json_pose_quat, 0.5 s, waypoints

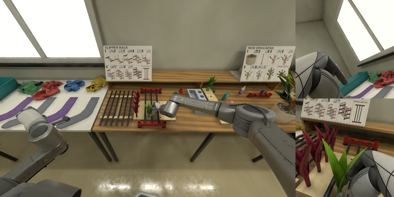R 647 120 68, -10 48 -87, 98 20 0, 9, tips 16 32 134, 16 68 135, 7 47 80, -11 43 71. L 353 638 261, 34 64 -68, -15 -68 -72, 14, tips 15 -29 134, 17 -72 135, 7 -47 80, -11 -44 71. Base. Camera 135 21 713, 71 16 -69, 22 -98 0
{"right": {"position": [0.647, 0.120, 0.068], "rotation": [0.193, -0.611, -0.751, -0.160], "gripper": 0.009, "thumb": [0.016, 0.032, 0.134], "index": [0.016, 0.068, 0.135], "middle": [0.007, 0.047, 0.080], "ring": [-0.011, 0.043, 0.071]}, "left": {"position": [0.353, 0.638, 0.261], "rotation": [0.375, -0.907, 0.138, -0.131], "gripper": 0.014, "thumb": [0.015, -0.029, 0.134], "index": [0.017, -0.072, 0.135], "middle": [0.007, -0.047, 0.080], "ring": [-0.011, -0.044, 0.071]}, "base": [0.000, 0.000, 0.000]}

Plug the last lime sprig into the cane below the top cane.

{"right": {"position": [0.646, 0.125, 0.059], "gripper": 0.008, "thumb": [0.015, 0.034, 0.134], "middle": [0.007, 0.047, 0.081], "ring": [-0.010, 0.043, 0.072]}, "left": {"ring": [-0.011, -0.043, 0.070]}}
